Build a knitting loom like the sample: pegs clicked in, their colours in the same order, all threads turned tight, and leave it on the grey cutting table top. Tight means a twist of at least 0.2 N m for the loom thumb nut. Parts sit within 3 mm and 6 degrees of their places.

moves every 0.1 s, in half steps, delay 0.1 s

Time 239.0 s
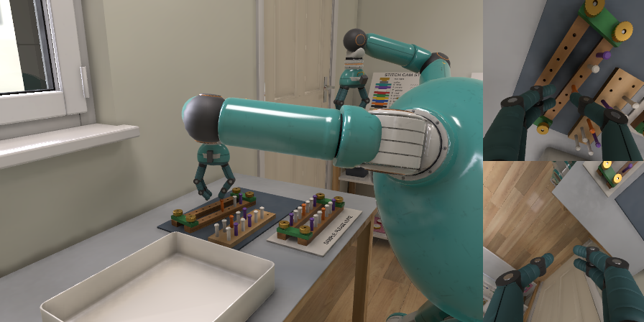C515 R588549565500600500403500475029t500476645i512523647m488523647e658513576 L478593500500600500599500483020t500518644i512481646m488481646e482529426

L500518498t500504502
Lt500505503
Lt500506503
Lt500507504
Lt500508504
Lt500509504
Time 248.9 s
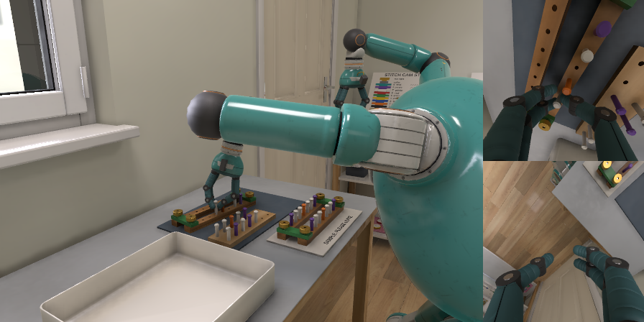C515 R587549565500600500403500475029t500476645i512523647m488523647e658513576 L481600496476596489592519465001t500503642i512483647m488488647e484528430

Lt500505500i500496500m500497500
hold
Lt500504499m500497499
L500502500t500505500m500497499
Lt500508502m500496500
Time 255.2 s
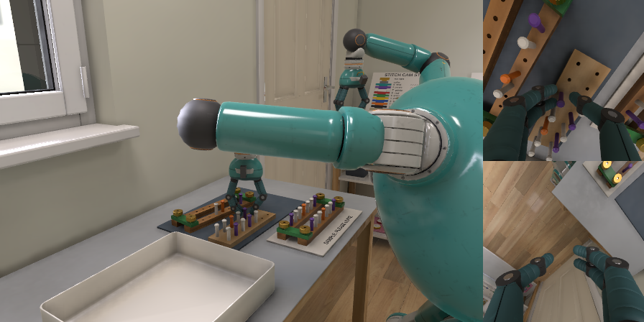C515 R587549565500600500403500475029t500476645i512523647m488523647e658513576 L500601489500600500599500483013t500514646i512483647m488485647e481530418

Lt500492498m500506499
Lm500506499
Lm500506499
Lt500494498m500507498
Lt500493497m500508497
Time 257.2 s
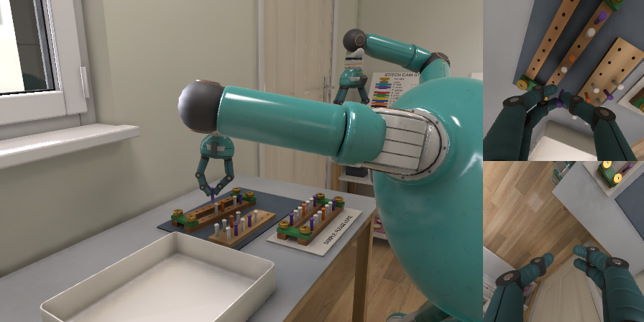C515 R587549565500600500403500475029t500476645i512523647m488523647e658513576 L475587487489599492598510483002t500505644i512483647m488488647e482523418

L473536499
L492524500
L500512500
hold
hold
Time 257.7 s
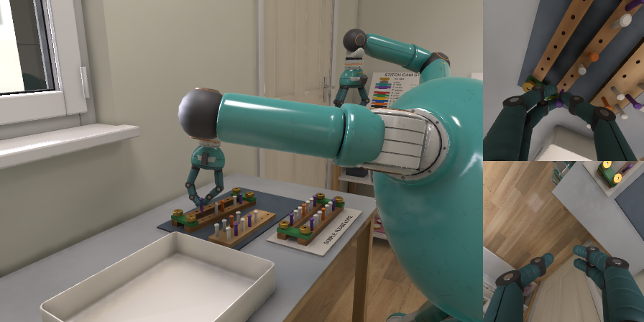C515 R587549565500600500403500475029t500476645i512523647m488523647e658513576 L471593487486599490598512482002t500505644i512483647m488488647e482526419

L500502500
hold
hold
hold
L502510502
L504520501502500500500
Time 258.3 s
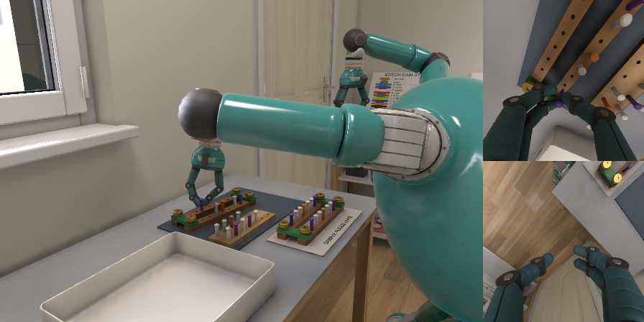C515 R587549565500600500403500475029t500476645i512523647m488523647e658513576 L472594487486599490598512482002t500505644i512483647m488488647e482526419

L504518499
L500510500
L500506500
hold
hold
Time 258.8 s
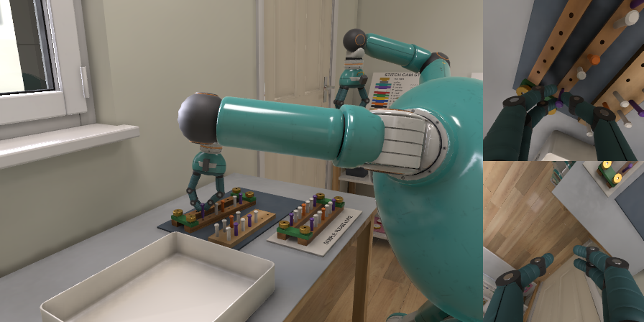C515 R587549565500600500403500475029t500476645i512523647m488523647e658513576 L472597487487599491598512483002t500505644i512483647m488488647e481528418

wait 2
L500504500
L500506500
L500508500
L498506500
L500504500
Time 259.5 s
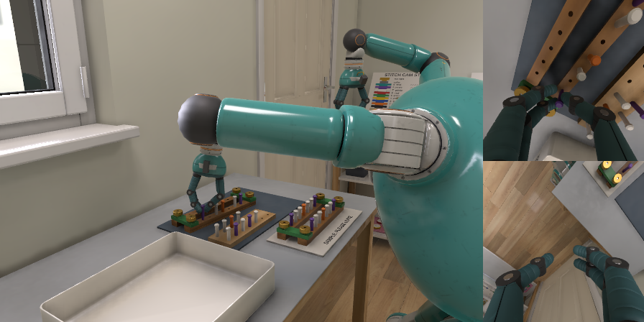C515 R587549565500600500403500475029t500476645i512523647m488523647e658513576 L472598487487599491598512483002t500504643i512483647m488488647e481528418

hold
L500502500
hold
hold
L500504500
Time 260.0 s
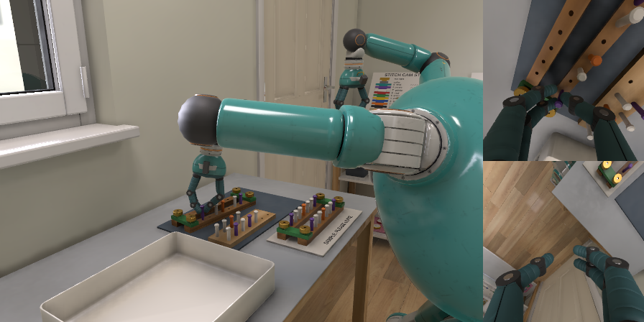C515 R587549565500600500403500475029t500476645i512523647m488523647e658513576 L472598487487599491598512483002t500504643i512483647m488487647e481529419

L500506500
L500508500
L500508500
L500508500
L500506500500500500500
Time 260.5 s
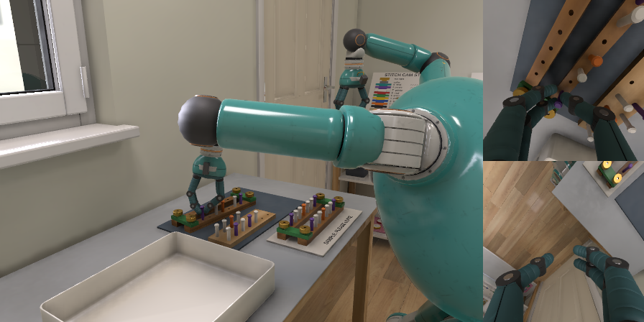C515 R587549565500600500403500475029t500476645i512523647m488523647e658513576 L472599487486599491598512483002t500504643i512483647m488487647e481529419

hold
hold
Lt500506501i500496500m500497500
Lt500504500
Lt500504499m500497499
Lt500505500m500497499
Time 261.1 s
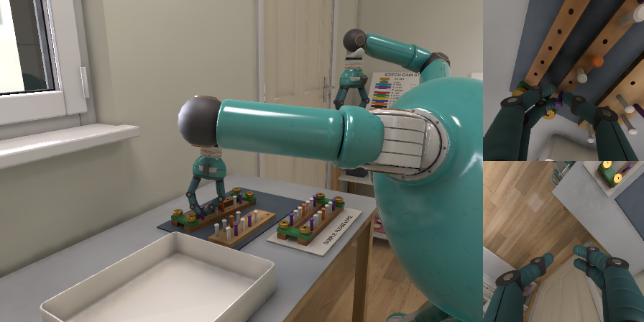C515 R587549565500600500403500475029t500476645i512523647m488523647e658513576 L472600487486599491598512483009t500507643i512479647m488485647e481529419

Lt500507502m500495500
Lt500509503
Lt500508502m500496500
Lm500498500
hold
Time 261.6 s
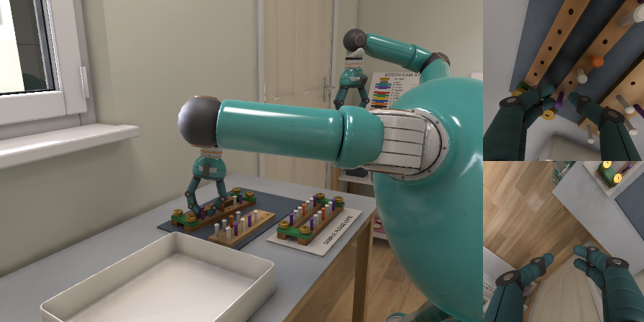C515 R587549565500600500403500475029t500476645i512523647m488523647e658513576 L472600487486599491598512483022t500518646i512479647m488479647e481529419

hold
hold
L500486500505500493500t500501500i500502500m500502500
L498470498509500486500e500484478
L491462498511500484500t500501500
L485462499511500482500
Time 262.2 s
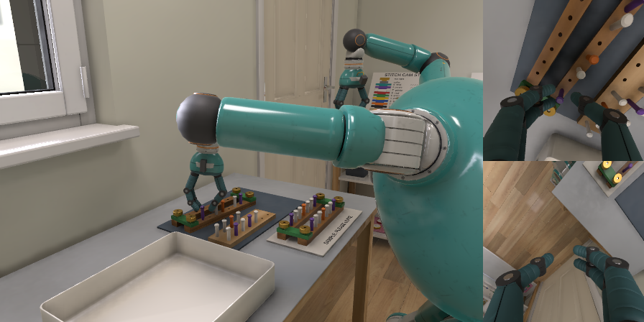C515 R587549565500600500403500475029t500476645i512523647m488523647e658513576 L471594487494600497598505483022t500520646i512480647m488481647e481527415

L473476499508500488500
L463496499
L471508500
L485512499
L496510499
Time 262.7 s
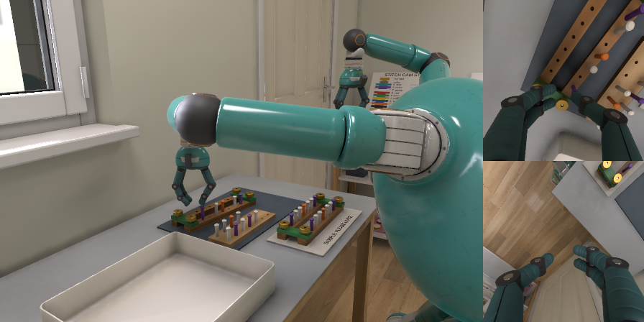C515 R587549565500600500403500475029t500476645i512523647m488523647e658513577 L465593487500600500599500483022t500520646i512481647m488481646e481528414

L502508498
L504510497
L502512498
L502514498t500502501
L502516498t500503501
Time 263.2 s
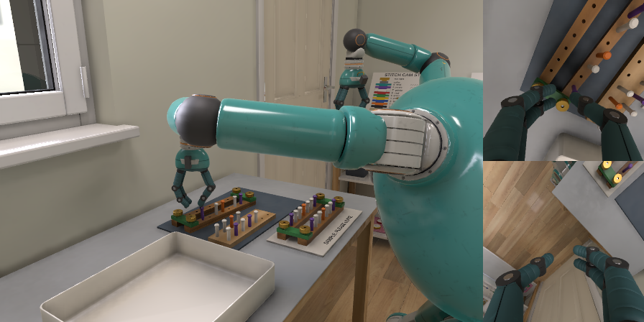C515 R588549565500600500403500475029t500476645i512523647m488523647e658513576 L465593486500600500599500483019t500517644i512481647m488481646e481528414

L502518498t500505502
L502518500
L502518500t500507503
Lt500508503
Lt500509504
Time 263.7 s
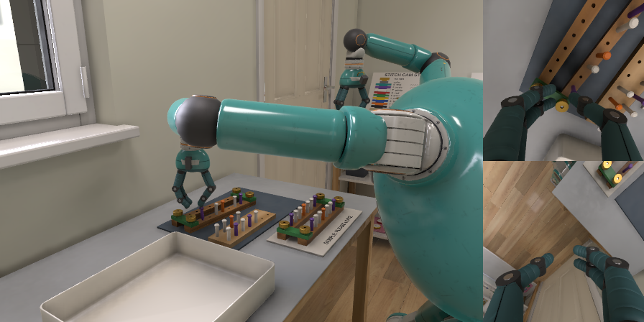C515 R588549565500600500403500475029t500476645i512523647m488523647e658513576 L465593486500600501599500483019t500516644i512481647m488481646e481528414

Lt500509504
Lt500508503
hold
Lt500506502
hold
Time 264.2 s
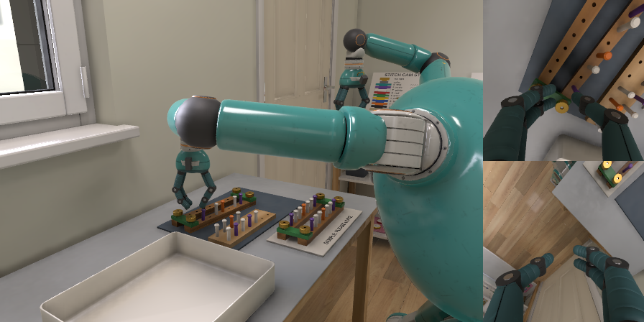C515 R588549565500600500403500475029t500476645i512523647m488523647e658513577 L465594486500600501599500483023t500521646i512481647m488481646e481529414

L504506497t500500501i500502500m500501500
L511490496498502500500t500495499i500504499m500504499
L530478496500506500500t500490497i500507498m500507498
L563480498500514500500t500498499i500501500m500501500
L591492494500522500500m500498501
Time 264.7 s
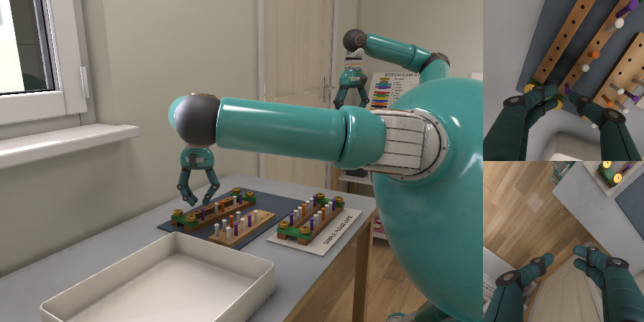C515 R587549565500600500403500475029t500476645i512523647m488523647e658513576 L473591486500600500597500477012t500514644i512485646m488486645e481527412

L603498494500526500500i500497501
L603500494500524500500t500502501e500486500
L603500494500524498500
L595502493500522498500
L576508495500518498500
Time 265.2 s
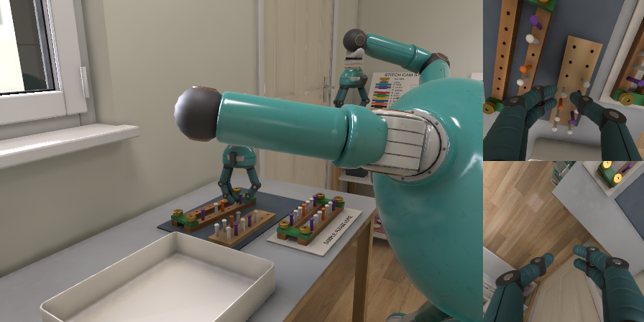C515 R587549565500600500403500475029t500476645i512523647m488523647e658514577 L500591484499600500590501456019t500518646i512483647m488483647e481524412

L553512498500514498500
L524514499
L506512499
L500508500
hold
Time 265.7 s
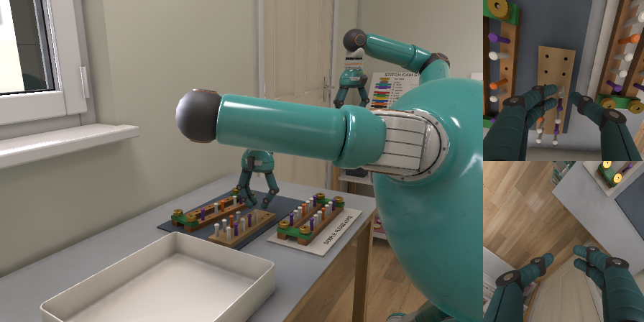C515 R587549565500600500403500475029t500476645i512523647m488523647e658514577 L507594483500600500587500450019t500518646i512483647m488483647e481526414

hold
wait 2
L500518498
L500534498
L502532498
L500520498
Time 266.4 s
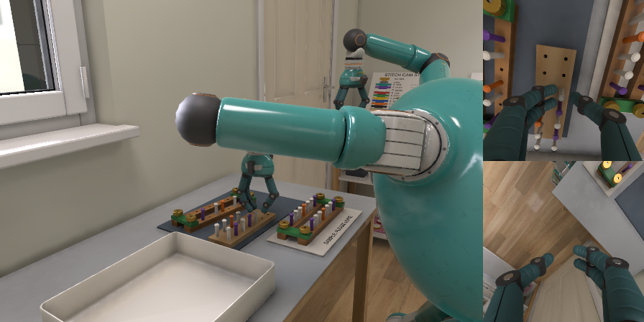C515 R587549565500600500403500475029t500476645i512523647m488523647e658514577 L507598483500600500587500450019t500518646i512483647m488483647e481529414

L500512500
hold
L500502500
hold
hold
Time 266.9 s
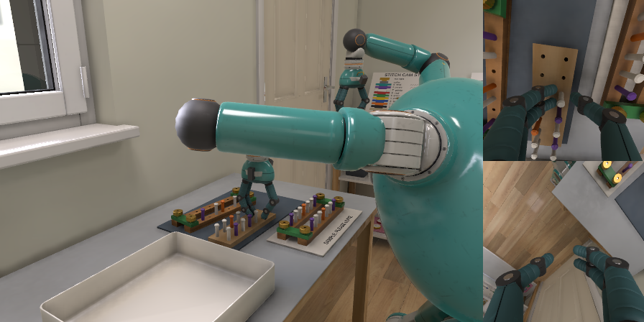C515 R587549565500600500403500475029t500476645i512523647m488523647e658514577 L507601483500600500587500450019t500518646i512483647m488483647e481530414

hold
Lt500494500m500505500
hold
Lt500493499m500505499
Lt500492498m500506498
Lt500493498m500506498
Lt500495499m500505499
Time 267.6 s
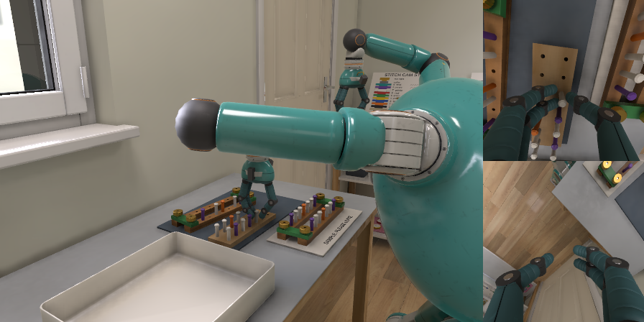C515 R587549565500600500403500475029t500476645i512523647m488523647e658514577 L507601483500600500587500450007t500509645i512483647m488489646e481530414

Lt500494499m500505499
Lt500493498
Lt500493498m500506498
Lt500493497m500507497
Lm500508497
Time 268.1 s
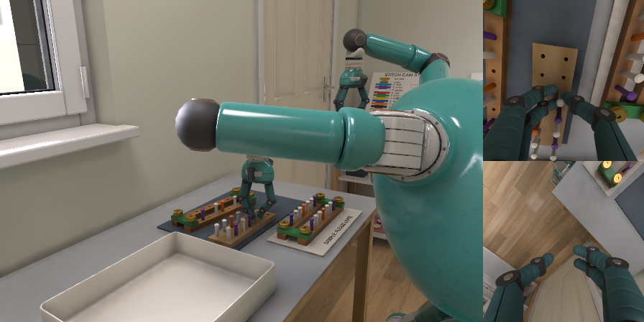C515 R587549565500600500403500475029t500476645i512523647m488523647e658514577 L507601483500600500587500450003t500506645i512483647m488489647e481530414

hold
L500498500
L500488500
L500474500
L500458500e503470495
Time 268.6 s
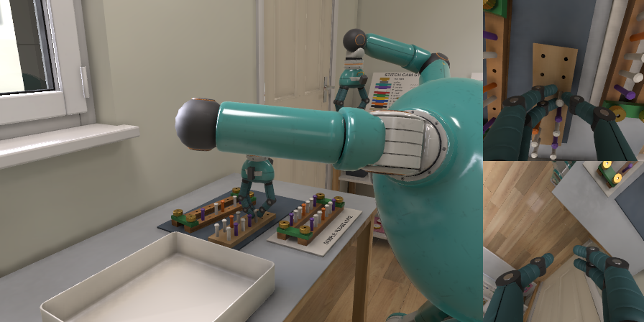C515 R587549565500600500403500475029t500476645i512523647m488523647e658514577 L507599483500600500587500450003t500506644i512483647m488488647e481528414

L498444502
L484442520499500504500
L466452542498500509500
L451474561496500513500
L441492571495500515500
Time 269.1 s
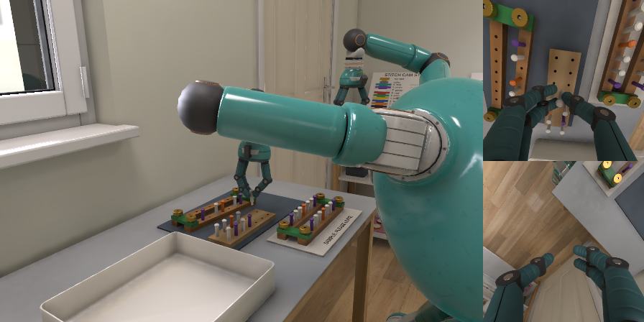C515 R587549565500600500403500475029t500476645i512523647m488523647e658513577 L502585489496600499587503450003t500505644i512483647m488488647e483522421

L439504571495500517500
L444512566497500517500
L466528542498500511500e511508543
L487538515
L496532503
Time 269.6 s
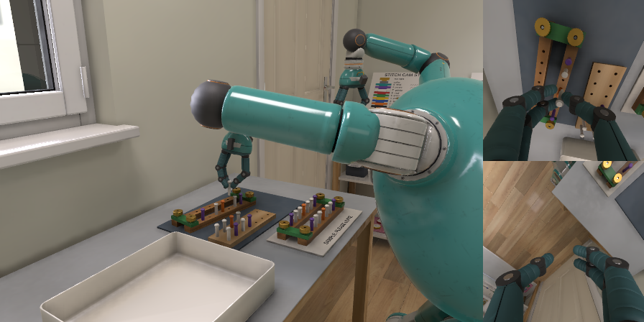C515 R587549565500600500403500475029t500476645i512523647m488523647e658513577 L489589504485599495586511450003t500505644i512483647m488488647e485524434

L500518500
L500508500
hold
hold
L500500500
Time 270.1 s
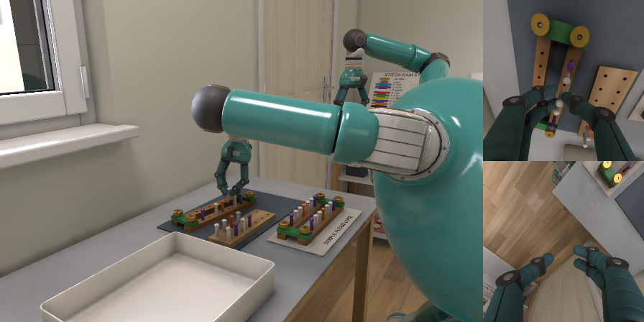C515 R587549565500600500403500475029t500476645i512523647m488523647e658513577 L489593505484599496586512450003t500505644i512483647m488488647e485526434

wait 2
L500510500503500495500
L500520498504500491500
L499518496504500491500
L500512500
hold
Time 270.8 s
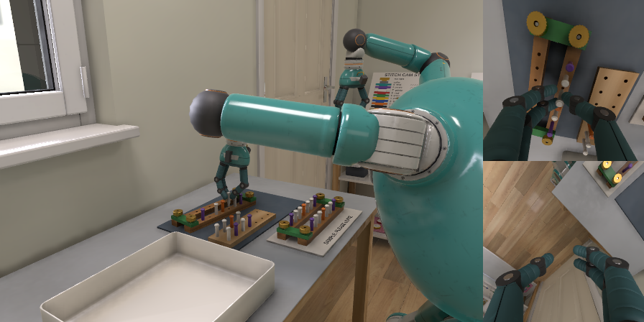C515 R587549565500600500403500475029t500476645i512523647m488523647e658513576 L489596504489599498586508450003t500505644i512483647m488488647e484528432

L500502500
hold
hold
hold
L500504500
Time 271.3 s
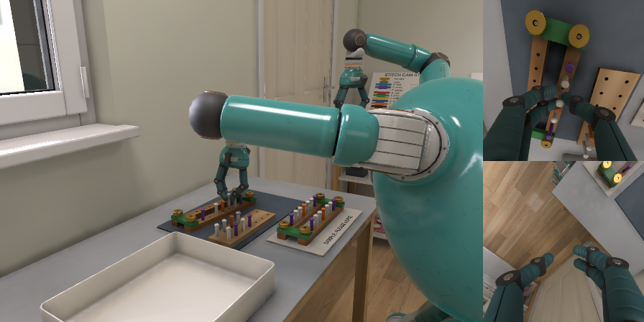C515 R587549565500600500403500475029t500476645i512523647m488523647e658513576 L489597504489599498586508450003t500505644i512483647m488488647e484528432

L500508500
L500508500
L500508500
hold
hold
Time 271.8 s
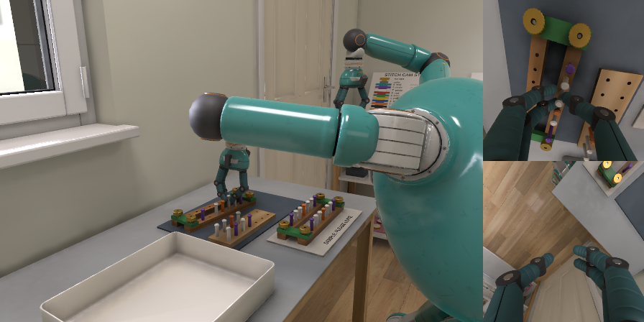C515 R587549565500600500403500475029t500476645i512523647m488523647e658513577 L489598504489599499586509450002t500505644i512483647m488488647e484529432

hold
L500506498
L500508498
L500510500
L500510500
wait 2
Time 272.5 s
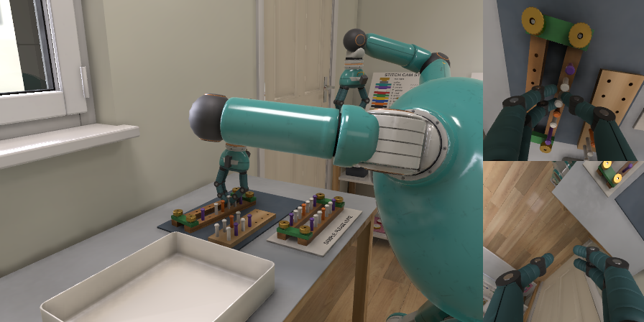C515 R587549565500600500403500475029t500476645i512523647m488523647e658513577 L489599504489599499586509450002t500504644i512483647m488488647e484530432

hold
Lt500505500i500496500m500497499
Lt500504499
Lt500504499m500497499
Lt500505500m500496500
Lt500508502m500494501
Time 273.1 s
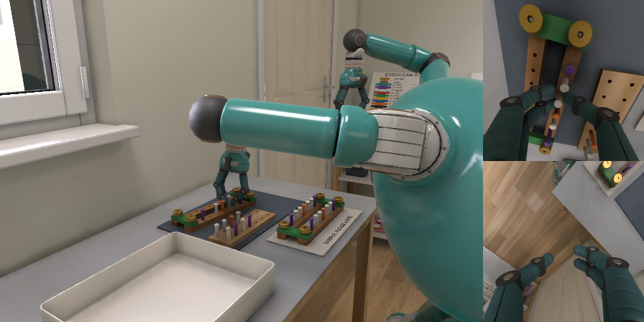C515 R587549565500600500403500475029t500476645i512523647m488523647e658513576 L489600504489599498586508450009t500508643i512479647m488485646e484530432

Lt500509503m500494501
L500500500t500507502
hold
hold
Lt500501500
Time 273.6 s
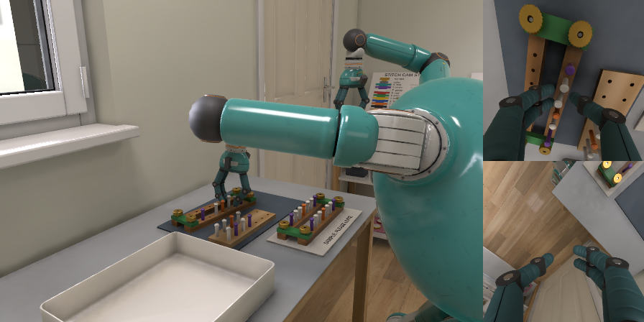C515 R587549565500600500403500475029t500476645i512523647m488523647e658513576 L489600504489599498586508450023t500519645i512479647m488479646e484530432

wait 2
L500486500499500496500t500501500i500502500m500502500
L498470500502500489500
L494460501503500485500t500501500
L489460504501500485500
L476474511500500492500
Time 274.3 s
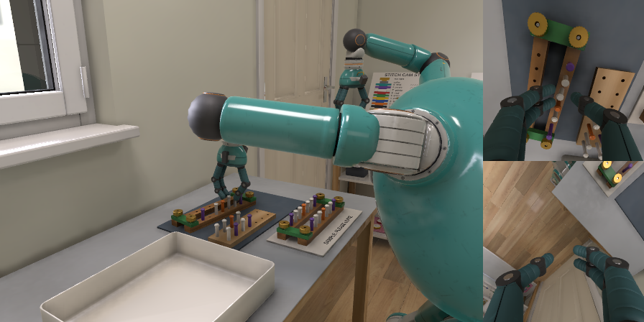C515 R587549565500600500403500475029t500476645i512523647m488523647e658513576 L488593504497600500587502450022t500520645i512480647m488481646e484528431

L466494515
L474508511
L487512505
L496510499
L501508496
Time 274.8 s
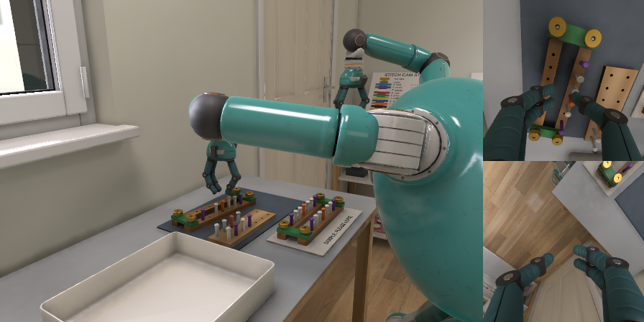C515 R587549565500600500403500475029t500476645i512523647m488523647e658513576 L482593507500600500587500450022t500520645i512481647m488481646e484529433

L501510496
L502512498
L502514498t500502501
L502516498
L500516498500500500500t500504502
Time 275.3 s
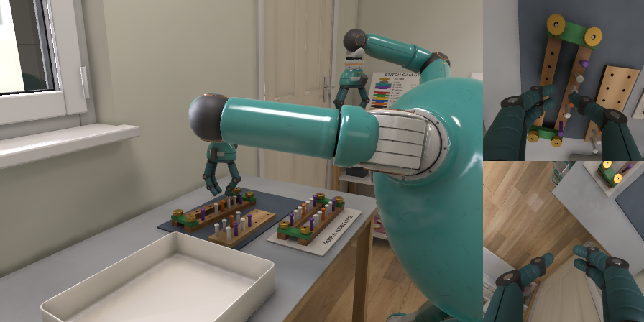C515 R588549565500600500403500475029t500476645i512523647m488523647e658513576 L483593506500600500587500450019t500517644i512481647m488481646e484530432

L500518498t500505502
Lt500506503
hold
Lt500506503
hold
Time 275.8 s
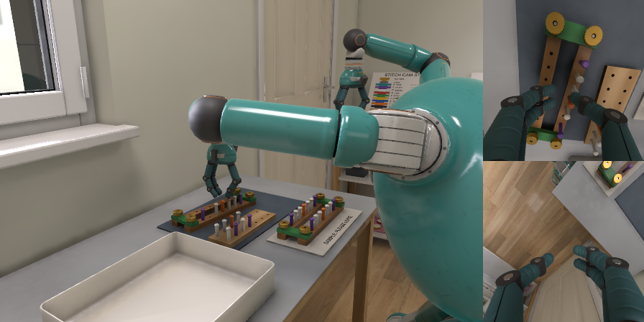C515 R588549565500600500403500475029t500476645i512523647m488523647e658513577 L483594506500600500587500450021t500518645i512481647m488481646e484530432

Lt500506502
Lt500506502
L502508498t500502501
L505494493500498500500t500497499i500503499m500502499
L509480482500494500500t500493498i500505499m500505499
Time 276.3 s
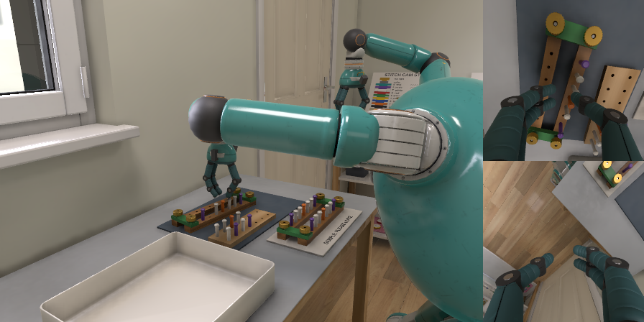C515 R587549565500600500403500475029t500476645i512523647m488523647e658513577 L483594506500600500587499450021t500519645i512481647m488481646e484530431

L522478457500482502500t500490496i500507498m500507498
L535488432500470502500t500492497e489478433
L543496418500466500500t500505502i500498501m500498501e490478422
Re500500500 L543500420500466498500
L532508438500472498500
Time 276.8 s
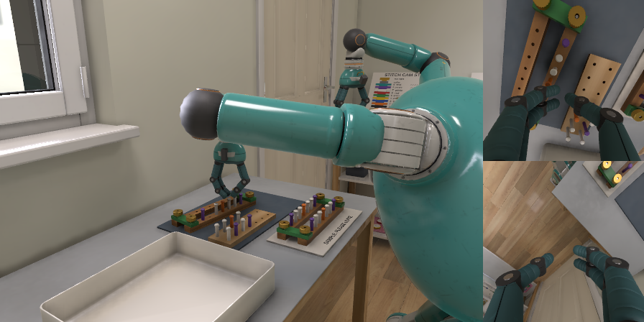C515 R587549565500600500403500475029t500476645i512523647m488523647e658513576 L491590490499600500596501471011t500514644i512485646m488486645e481525414

L522514459500482498500
L511510482500492500500
L503512493
hold
L500504500
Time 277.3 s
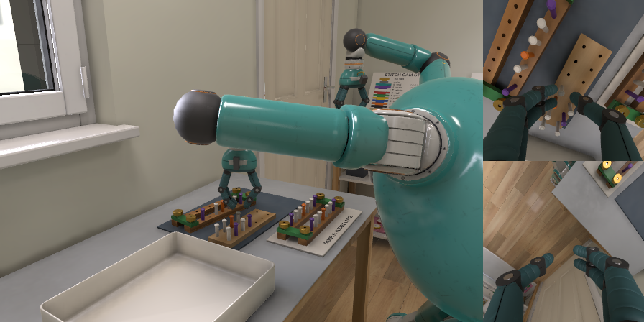C515 R587549565500600500403500475029t500476645i512523647m488523647e658513576 L495594482500600500598500483018t500518645i512483646m488483646e481526410

hold
hold
hold
L498518502
L498534502
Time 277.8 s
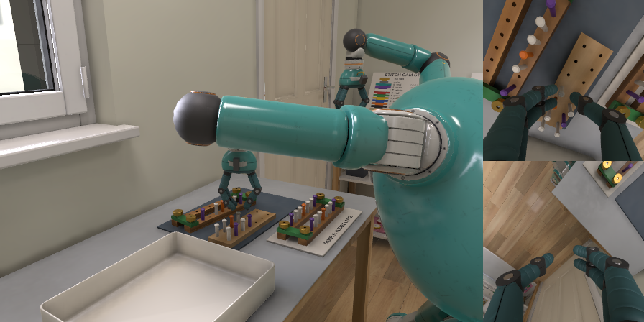C515 R587549565500600500403500475029t500476645i512523647m488523647e658513576 L495595482500600500598500483018t500518645i512483646m488483646e481527410

L500532502
L500520500e500502502
Re500500500 L500512500
hold
hold
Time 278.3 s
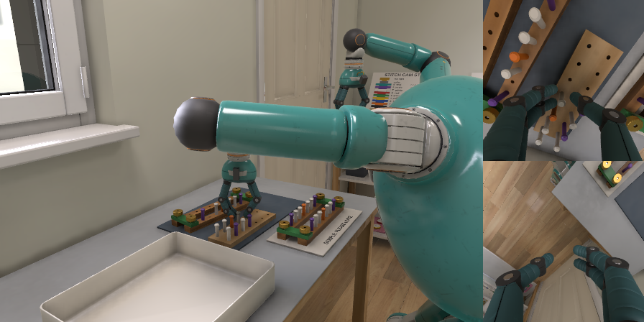C515 R588550565501600500403501475029t500476645i512523647m488523647e658513577 L495601482500600500598500483018t500518645i512483646m488483646e481530411

hold
hold
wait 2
L502500498
hold
L500500498
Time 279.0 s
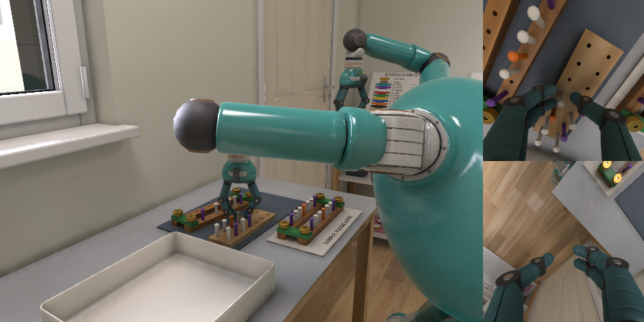C515 R587549565500600500403500475029t500476645i512523647m488523647e658513577 L495600482500600500598500483018t500518645i512483646m488483646e481530410

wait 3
Lt500494500m500505500
hold
Lt500494499m500505499
Lt500493499m500506499
Lt500493498m500506498
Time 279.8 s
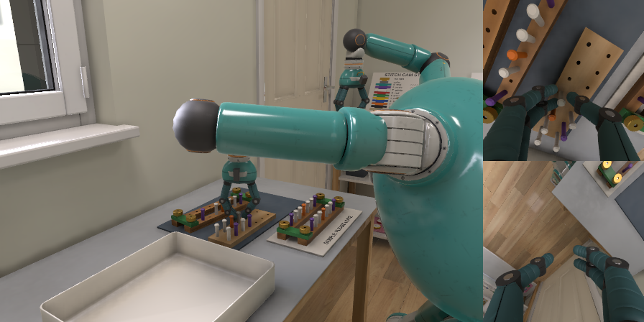C515 R587549565500600500403500475029t500476645i512523647m488523647e658513577 L495600482500600500598500483010t500512645i512483646m488488646e481530410

Lm500505499
Lt500494498m500506498
Lt500493498
Lm500506498
Lt500494499
